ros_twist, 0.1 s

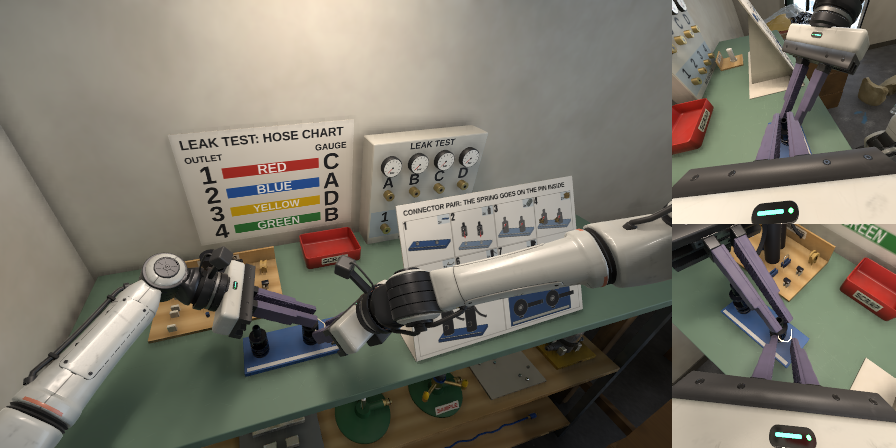R 534 -90 47, 49 36 -79, 58 -81 -1, 24. L 549 -61 82, -6 -86 -51, -100 7 0, 12. Base. Camera 156 -20 559, 80 -19 -56, -23 -97 0

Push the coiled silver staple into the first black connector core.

right_twist: {linear: {x: 0.000, y: 0.000, z: 0.000}, angular: {x: 0.00, y: 0.00, z: 0.00}}
right_gripper: {position: 0.018}
left_twist: {linear: {x: 0.000, y: 0.000, z: 0.000}, angular: {x: 0.00, y: 0.00, z: 0.00}}
left_gripper: {position: 0.008}
cmd_vel: {linear: {x: 0.000, y: 0.000}, angular: {z: 0.00}}
